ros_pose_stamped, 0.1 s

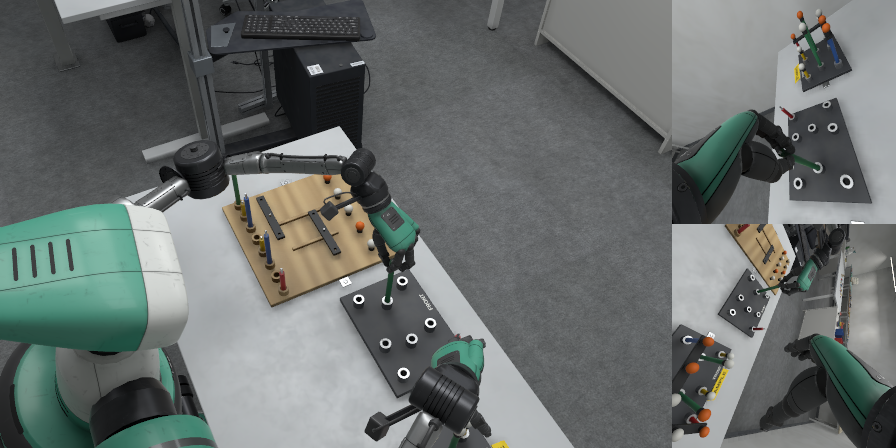R 540 -309 328, 46 -27 -84, 31 94 -13, 96, tips 15 -12 123, 21 106 124, 4 106 125, -13 107 122, -28 104 102. L 619 42 162, 1 -3 -100, -34 94 -3, 2, tips 16 -37 124, 24 -51 125, 6 -57 125, -10 -43 56, -21 -41 52. Base. Camera 180 -571 1211, 29 56 -78, 89 -45 1
right_pose: {position: {x: 0.5403, y: -0.3094, z: 0.3285}, orientation: {x: 0.135, y: 0.951, z: -0.107, w: 0.258}}
right_gripper: {position: 0.0960}
right_thumb: {thumb_x: 0.0150, thumb_y: -0.0120, thumb_z: 0.1231}
right_index: {index_x: 0.0211, index_y: 0.1056, index_z: 0.1242}
right_middle: {middle_x: 0.0040, middle_y: 0.1063, middle_z: 0.1253}
right_ring: {ring_x: -0.0125, ring_y: 0.1067, ring_z: 0.1216}
right_little: {little_x: -0.0281, little_y: 0.1044, little_z: 0.1022}
left_pose: {position: {x: 0.6190, y: 0.0417, z: 0.1623}, orientation: {x: -0.171, y: 0.985, z: -0.015, w: 0.005}}
left_gripper: {position: 0.0016}
left_thumb: {thumb_x: 0.0156, thumb_y: -0.0373, thumb_z: 0.1237}
left_index: {index_x: 0.0237, index_y: -0.0511, index_z: 0.1248}
left_middle: {middle_x: 0.0056, middle_y: -0.0565, middle_z: 0.1249}
left_ring: {ring_x: -0.0099, ring_y: -0.0434, ring_z: 0.0557}
left_little: {little_x: -0.0210, little_y: -0.0406, little_z: 0.0523}
base: {forward: 0.0000, left: 0.0000, turn_left: 0.000}

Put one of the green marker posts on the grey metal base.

right_pose: {position: {x: 0.5403, y: -0.3093, z: 0.3288}, orientation: {x: 0.135, y: 0.951, z: -0.107, w: 0.258}}
left_pose: {position: {x: 0.6186, y: 0.0425, z: 0.1498}, orientation: {x: -0.171, y: 0.985, z: -0.015, w: 0.005}}
left_gripper: {position: 0.0000}
left_thumb: {thumb_x: 0.0159, thumb_y: -0.0461, thumb_z: 0.1212}
left_index: {index_x: 0.0229, index_y: -0.0483, index_z: 0.1230}
left_middle: {middle_x: 0.0060, middle_y: -0.0496, middle_z: 0.1221}
left_ring: {ring_x: -0.0100, ring_y: -0.0435, ring_z: 0.0553}
left_little: {little_x: -0.0207, little_y: -0.0413, little_z: 0.0524}
